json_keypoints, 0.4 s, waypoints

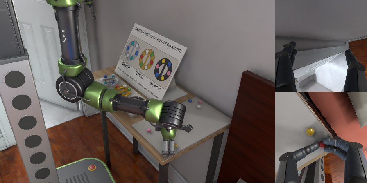R 326 -383 7, 0 0 -100, -45 -90 0, 10, tips 0 -14 130, 12 13 131, -12 13 131. L 452 762 259, 41 63 -66, -16 -66 -73, 126, tips 0 75 145, 12 -74 147, -12 -74 147. Base. Camera -102 -991 749, 38 75 -54, 89 -45 -1
{"right": {"points": [326.7, -382.3, 127.2, 333.0, -369.2, 7.2, 319.7, -396.0, 7.3], "thumb": [0.0, -13.7, 129.9], "index": [11.5, 13.4, 130.7], "middle": [-11.5, 13.1, 130.7]}, "left": {"points": [401.8, 686.5, 338.6, 439.8, 713.1, 206.0, 463.4, 810.1, 312.7], "thumb": [0.0, 75.2, 145.4], "index": [11.5, -74.1, 146.5], "middle": [-11.5, -74.1, 146.5]}, "base": [0.0, 0.0, 0.000]}

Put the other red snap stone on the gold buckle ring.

{"right": {"points": [326.5, -382.9, 126.0, 330.5, -374.3, 6.0, 321.6, -392.2, 6.1], "thumb": [0.0, -10.2, 128.4], "index": [11.5, 12.1, 129.9], "middle": [-11.5, 11.7, 129.9]}, "left": {"points": [401.6, 686.4, 338.6, 439.6, 713.2, 206.0, 463.3, 810.0, 312.8]}, "base": [0.1, 0.0, 0.000]}
